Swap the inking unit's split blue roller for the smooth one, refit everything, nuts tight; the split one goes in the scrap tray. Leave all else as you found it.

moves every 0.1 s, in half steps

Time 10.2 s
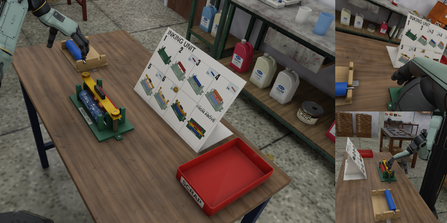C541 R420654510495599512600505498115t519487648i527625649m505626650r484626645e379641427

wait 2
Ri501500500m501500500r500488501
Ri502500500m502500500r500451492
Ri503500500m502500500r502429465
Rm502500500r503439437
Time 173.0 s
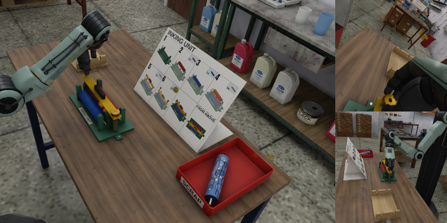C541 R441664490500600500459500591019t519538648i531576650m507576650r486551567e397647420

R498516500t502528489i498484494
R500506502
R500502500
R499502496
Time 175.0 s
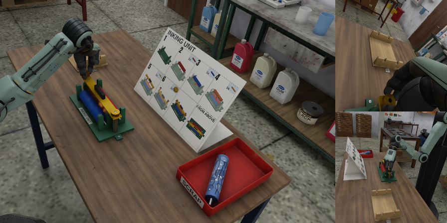C541 R441668490499600500511500599019t519537648i531575650m507576649r486551567e386653413

R500500500500582498500
R500500498500578498500
R500500498500566500500t502520494i498490497m500491496
R500500500500538500500t500504499i499497499m500498499
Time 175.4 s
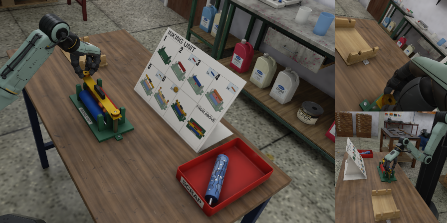C541 R440668490500600501560500580020t520537649i531575650m507576649r486551567e376656410

R502500500t500499500i500501500m500501500
R505498503
R508496512498500500500t500500499i500501500m500501500
R502494531t499501499i500501500
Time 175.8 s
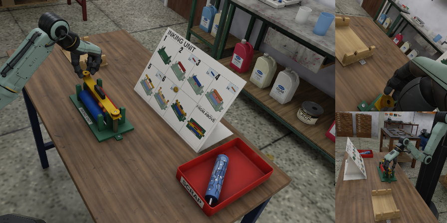C541 R441667491500600500562500578028t519530649i531577650m507577649r486551567e376655411

R499496543t499500499i500504500m500504500
R503498544t501503499i500504500m500504500r500498504
R511500535t501508498r500499506
R519500524t499511498i499502500m501502500r500499508
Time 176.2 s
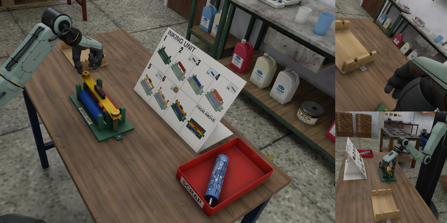C541 R442667499500600500562500578037t523525649i531581650m507581650r486550572e378654416

R525502509t497511498r500499507
R530502494t495509498r500499506
R528500481t493506499r500499504
R524500472t490501500
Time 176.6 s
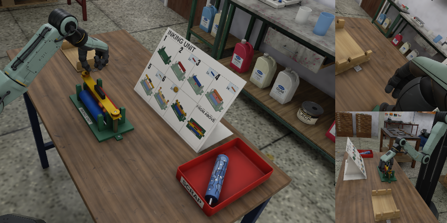C541 R447667498500600500562500578022t524540646i531582650m508582650r487549579e381653417

R515500466t490496501
R501500464t492491502
R490498469t495488502
R481498482t499489502
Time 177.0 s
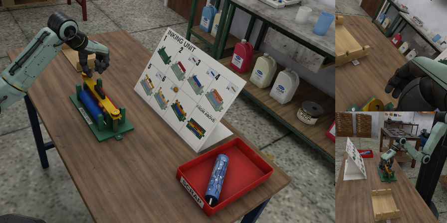C541 R447667491500600500562500579029t514533648i531582650m508582650r487549579e380654414

R477500495500498500500t501492501
R476500507t503494501
R476500515t504497501
R481500525t506501501
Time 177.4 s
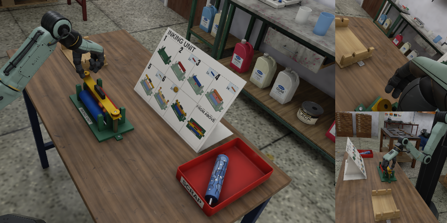C541 R442667492500600500561500579040t513523649i531582650m508582650r487549579e377655412

R487502532t507504500
R497502534t508508500
R508504532t506512499
R520504523t502513499
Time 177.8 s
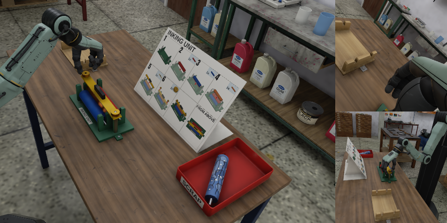C541 R441667499500600500561500579036t523526650i531582650m508582650r487549579e378654416

R527502508t499512498
R528500494t498506499
R526500483t494504499
R522498474t492500500
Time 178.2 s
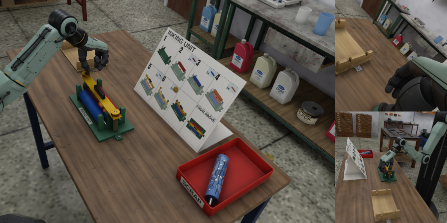C541 R447667498500600500561500579022t526540647i531582650m508582650r487549579e381653417

R515498466t490495500
R505500464t490490501
R495500466t492484503
R483498476t496483503
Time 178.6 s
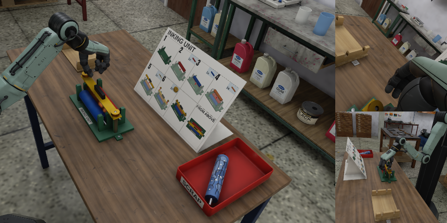C541 R448667491500600500561500579029t515534648i531582650m508582650r487549579e380654414

R473498490t500487502
R474498507t501492501
R479500512t504501500
R488502508t505505500
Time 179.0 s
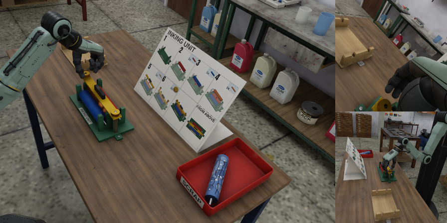C541 R443667492500600500561500579039t515524649i531582650m508582650r487549579e377655412

Rt506507500
Rt506508500
Rt506508499
R501500504t505509499
